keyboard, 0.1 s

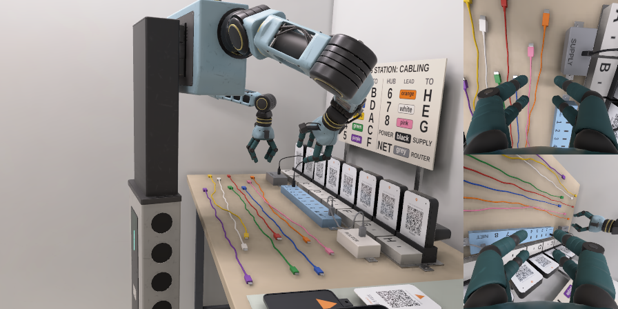R 236 192 1146, -28 71 65, -28 -71 65, 38, tips 19 -27 131, 19 27 131, -19 27 131, -19 -27 131. L 127 288 1527, -2 99 12, 97 -1 25, 38, tips 18 28 131, 19 -27 131, -19 -27 131, -19 27 131. Base. Camera 407, 1 18 98, 100 -3 0

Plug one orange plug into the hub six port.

L> a4 w23 i2 e1
